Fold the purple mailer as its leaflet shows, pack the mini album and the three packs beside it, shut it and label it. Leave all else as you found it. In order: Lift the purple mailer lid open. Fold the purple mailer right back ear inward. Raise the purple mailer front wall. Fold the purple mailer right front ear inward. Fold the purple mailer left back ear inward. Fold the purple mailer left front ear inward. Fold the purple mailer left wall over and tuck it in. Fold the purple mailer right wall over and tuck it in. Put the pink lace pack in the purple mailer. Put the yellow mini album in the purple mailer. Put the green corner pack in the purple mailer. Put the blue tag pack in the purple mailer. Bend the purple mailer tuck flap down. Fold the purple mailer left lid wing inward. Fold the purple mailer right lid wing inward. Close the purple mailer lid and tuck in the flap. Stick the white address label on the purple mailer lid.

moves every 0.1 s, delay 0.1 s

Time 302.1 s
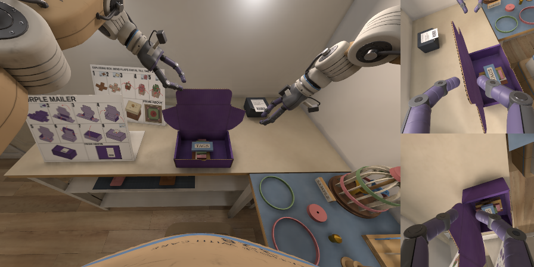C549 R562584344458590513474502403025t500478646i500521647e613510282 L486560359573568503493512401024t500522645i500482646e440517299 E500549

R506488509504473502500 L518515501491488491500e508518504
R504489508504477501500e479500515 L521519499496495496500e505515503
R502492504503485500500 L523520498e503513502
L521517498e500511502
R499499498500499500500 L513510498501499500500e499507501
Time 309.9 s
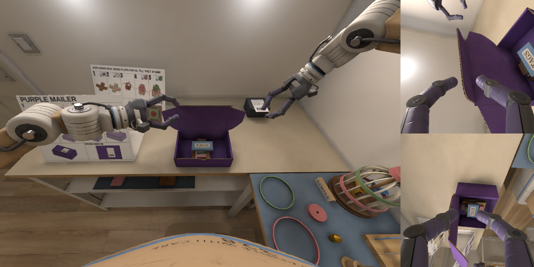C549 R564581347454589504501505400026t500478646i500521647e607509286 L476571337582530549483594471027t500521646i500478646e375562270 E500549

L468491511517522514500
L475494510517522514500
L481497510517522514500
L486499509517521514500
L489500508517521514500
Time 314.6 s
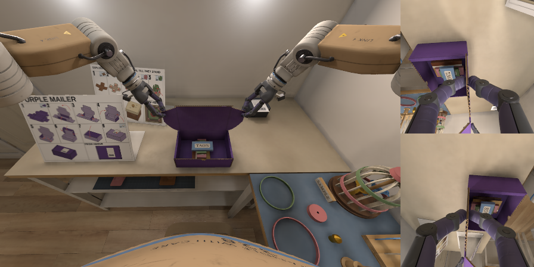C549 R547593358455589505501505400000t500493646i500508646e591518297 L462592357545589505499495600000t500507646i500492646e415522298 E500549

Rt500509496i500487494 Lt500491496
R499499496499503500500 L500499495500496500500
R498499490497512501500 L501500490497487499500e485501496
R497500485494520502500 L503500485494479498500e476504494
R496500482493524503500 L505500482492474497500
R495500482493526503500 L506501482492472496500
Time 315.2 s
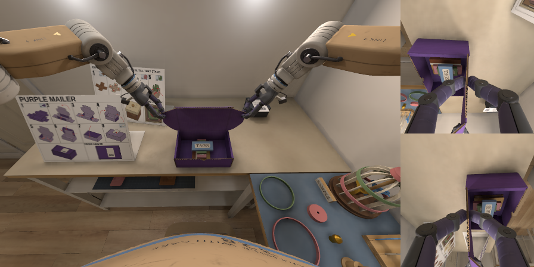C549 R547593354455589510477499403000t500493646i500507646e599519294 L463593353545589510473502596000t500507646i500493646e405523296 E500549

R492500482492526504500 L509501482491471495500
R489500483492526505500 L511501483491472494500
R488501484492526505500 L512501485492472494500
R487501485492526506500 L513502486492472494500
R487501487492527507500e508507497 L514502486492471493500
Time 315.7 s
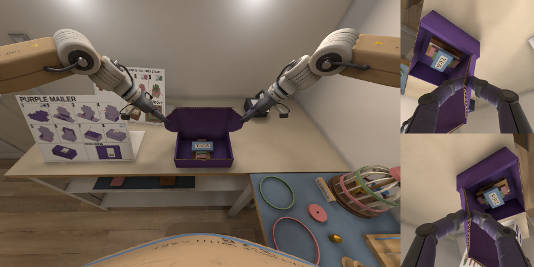C549 R543593347455587519439485422000t500493645i500507646e609524290 L467593346545587520434517573000t500507645i500492646e397529293 E500549

R486502488493526507500 L514503488492472492500
R485502489493526507500 L515503490492472491500
R485502490493526508500 L515503490492472490500
R485503491493526509500 L515504491493472490500
R486504491494525510500 L514507490498476490500
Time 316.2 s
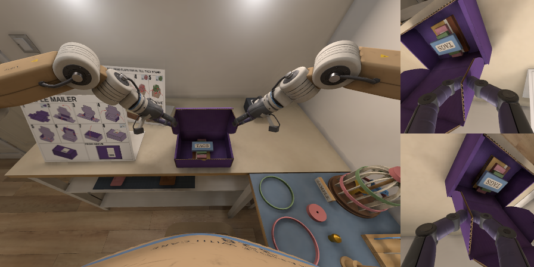C549 R536595342456584531412466465000t500493645i500508647e612528290 L474595341544583533411538524000t500506645i500491647e396535293 E500549

R486506489497523510500 L510513485507484493500
R488511485503519510500 L505518480516492495500t500494498i500515493
R492517480511509508500 L502521479521497498500e486530491
R497521477517502505500 L502522480522500499500e487536487
R500521479517499503500 L502520484519501500500
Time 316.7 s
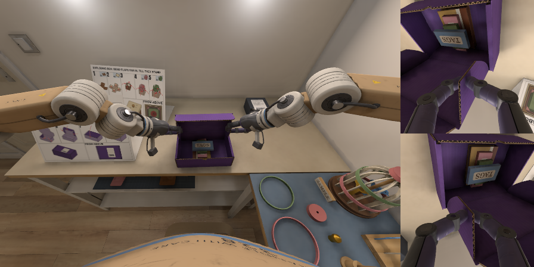C549 R532602335454573550412456483000t500493645i500509647e617538287 L478602334545567559411541521000t500505645i500490647e391547290 E500549

R500519483516499502500 L502518487517501499500
R499518486514498501500e513534483 L502516489516501499500
R499516489513498500500e511533482 L499515491515500501500e489559462
R500514491513498500500e509534481 L497513493515500501500e499559460
R501512493512499499500e507534480 L496512494514500501500e506552463
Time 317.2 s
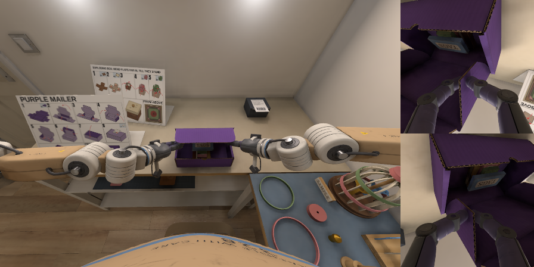C549 R532609330452560564413459473000t500493645i500509647e623555279 L478610329545552573411534530000t500506645i500490647e386574274 E500549

R502508495508499499500e503523487 L495508497510500501500e506533476
Le504514490
hold
L500500500
L500500499501500500500
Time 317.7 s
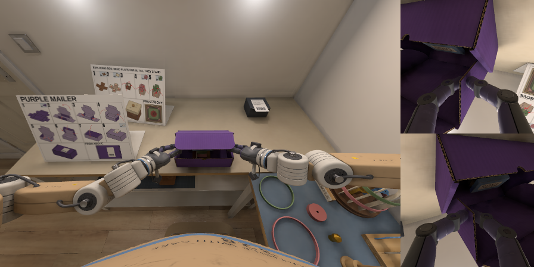C549 R532612329452554569413463469000t500494645i500509647e624561275 L477612329545544578411530534000t500506645i500491647e387582269 E500549

R498501499501499500500t500509496i500481490 L500501499t500493497i500521489
R498504498505499500500t500516492i500471483 L502504498504500500500t500485493i500531482
R499507497509500500500t500515492i500473485 L501507497507500500500t500480489i500537475
R500506497507500500500t500505498i500491496 L499506497506500500500
Rt500498500i500502500
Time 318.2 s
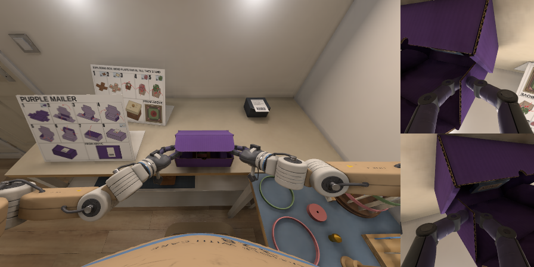C549 R532614328452549573413465466000t500494645i500508647e623568272 L477614328544539581411528536000t500505645i500492647e389586265 E500549

Rt500496500i500504500 Li500536474
R499499499501500500500t500494500i500505499
Rt500492501i500505499
Rt500493501i500503500
Rt500494501
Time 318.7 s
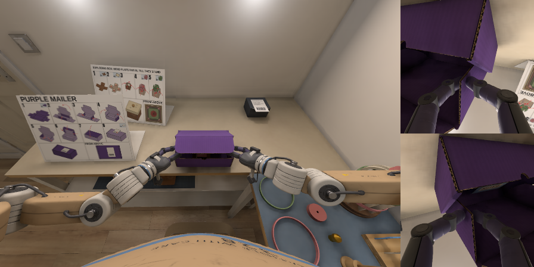C549 R532614328452548574413466465012t500486645i500514646e623569272 L477614328544538581411527536000t500505645i500492647e389587265 E500549

R501498499500499500500t500490500i500506500
R507495493502495500500t500477500i500518500
R515491488503491500500t500490500i500506500
R521486487499491500500t500490500i500513500
R523484492492494500500t500486500i500520500
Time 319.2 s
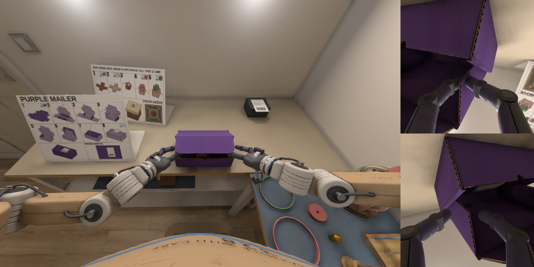C549 R536612325446546570416467457041t500467646i500526647e631562266 L477614328544538581411527536000t500505645i500492647e389587265 E500549

R523482499483499501500t500485500i500521500 L501499499500500500500
R525481506476503500500 L500500498501500500500
R528479512472506499500i500508499 L500503498503500501500
R526479515472506498500 L499506497506501501500t500482490i500537473
R514478523475499496500i500501500e483464529 L499507497508501502500e501505495
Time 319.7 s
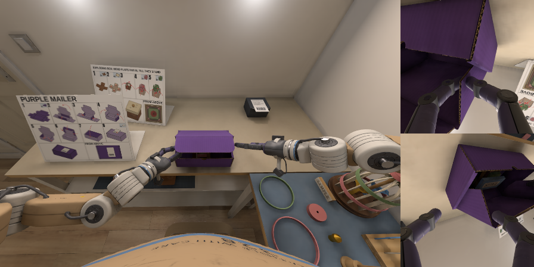C549 R550602328447569549416452476078t500453646i500548647e634541267 L477616328544535583411525537000t500505645i500492647e390589263 E500549

R499476531481491494500 L499507497508501502500
R482478536490483494500i500499500 L499505498506501501500
R470482536498479495500
R463488534501478496500
R460495530502480497500 L500499499500500500500
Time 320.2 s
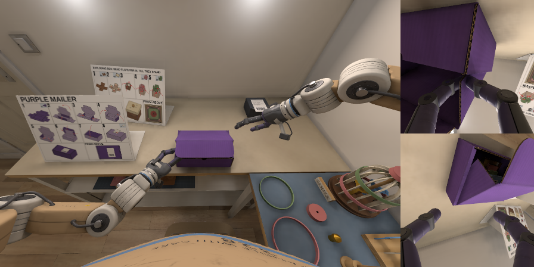C549 R543595343444580523419455463078t500453646i500547647e615530287 L476618327544529585411520540000t500505645i500492647e391590261 E500549

R458506522501484498500
R457515516499488498500
R457520512498492499500
R456522510498493499500
R457523509498493499500
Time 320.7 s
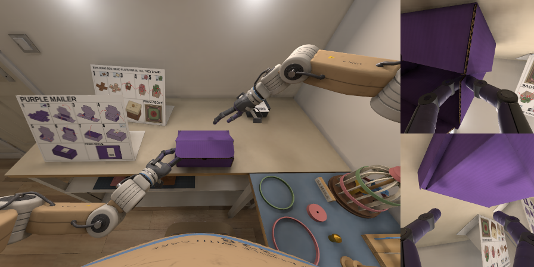C549 R521601353443582507430455444078t500453646i500547647e587532301 L477618327544529585410520540000t500505645i500492647e391591261 E500549

R460522508498494499500
R472520505499496500500
R484519501500498500500
R495518499
R500517497 Lt500487493i500530481
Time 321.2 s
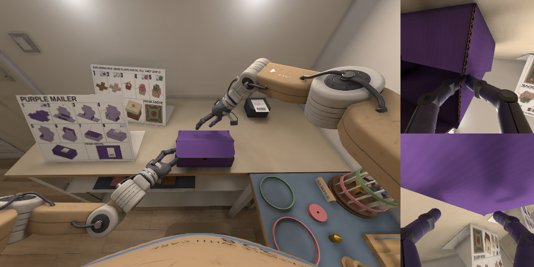C549 R505613355443582499435454440078t500453646i500547647e566540303 L477618327544529585410520540000t500505645i500492647e392591261 E500549

R502510497 Lt500495498i500511495
Lt500501500i500499500
R501500498 L501498499t500503500i500497500
Lt500505500i500496500
Lt500508500i500495499
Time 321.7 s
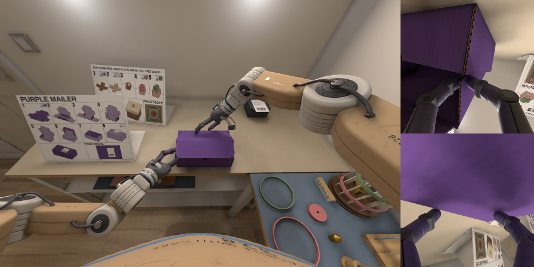C549 R506616355443582500434454440078t500453646i500548646e567541303 L477618327544529585411520540003t500508645i500489647e391591261 E500549

Lt500508501i500496500
Li500498500
Ri500498500 L500498497t500505501i500497500
L496495490i500497500
L490492482499500501500t500502500
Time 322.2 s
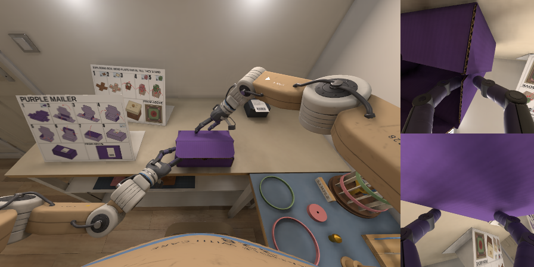C549 R505616355443582500434454440079t500453646i500548646e566541302 L476618327545529585411520540017t500518646i500484647e391590260 E500549

L485488480493498500500
Ri500498501 L484486485486497499500
Ri500498501 L488488492483497498500
L491490498484497497500
L494491500485497497500
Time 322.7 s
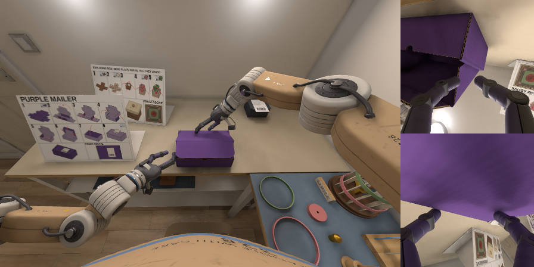C549 R506616355443582500434454440078t500453646i500548647e567541303 L469613320542544579410528533020t500519646i500482647e382583261 E500549

Ri500497500 L495491499485497498500
L495492498486497498500
L493494498487497499500
L492496498487497499500
L489497500487497499500
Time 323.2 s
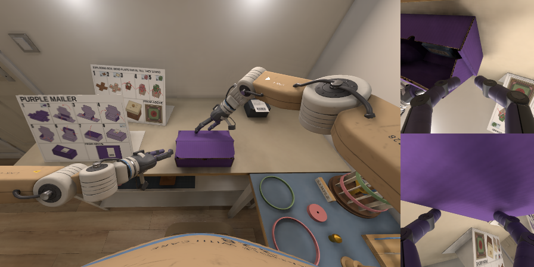C549 R506616355443582499434454440078t500453646i500547647e567541302 L467609320541559570410539520020t500519646i500482647e378555276 E500549

L490496500486498499500e510448521
L492488501480498499500
L495478501474497500500
L505465499474499503500
L519458495479503505500
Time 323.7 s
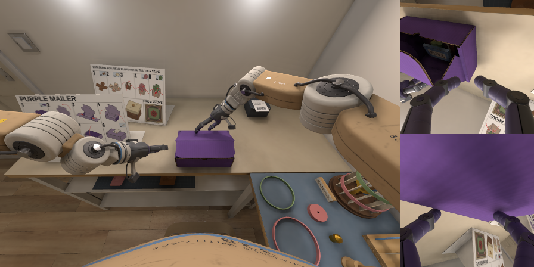C549 R506615355443582499434454440078t500453646i500547647e567541302 L464600320541579546411545502020t500519646i500482647e384527283 E500549

L534464492486504504500
L544476490491503502500
L551490490496501500500e550484523
L552500490500500498500e552491521
L554504489502499497500
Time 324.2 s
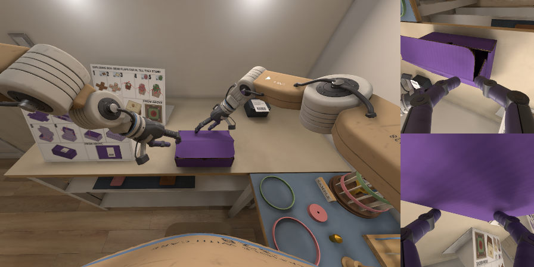C549 R505616355443582499434454440078t500453646i500547647e567541302 L483591316540585534410543499020t500519646i500482647e407513293 E500549

Ri500497501 L553505489503499497500
L547504490503499497500
L537503491502499497500
Ri500496500 L521501494
L508500497501500499500
